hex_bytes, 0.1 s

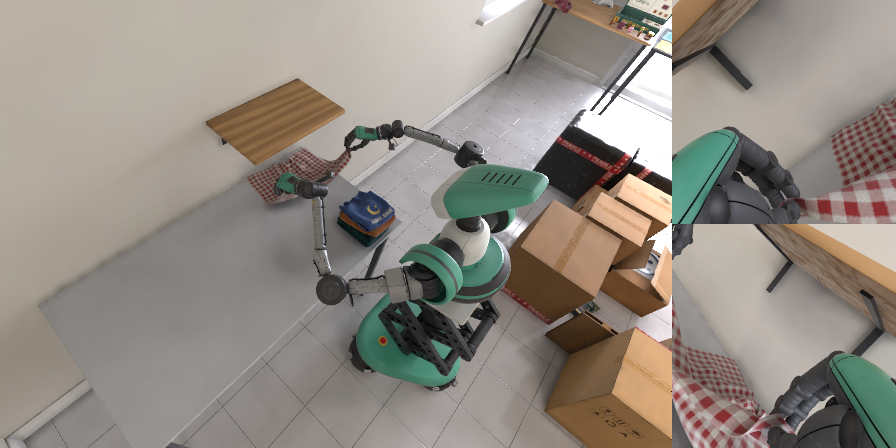R 177 1024 1164, -48 87 1, -87 -48 2, 0, tips 15 41 123, 21 55 125, 5 56 125, -13 51 122, -28 53 109. L -76 1020 889, -23 95 21, 70 31 -64, 0, tips 16 -43 123, 21 -56 125, 5 -56 124, -12 -52 122, -28 -54 109. Base. Camera 1225, 9 80 59, 99 -11 0

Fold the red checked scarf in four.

8058267C38117E5839FFF8008008008008008008008008008008008008008008007DD7F17B9831802801FEF800800800800800800800800800800800800800800800800800800
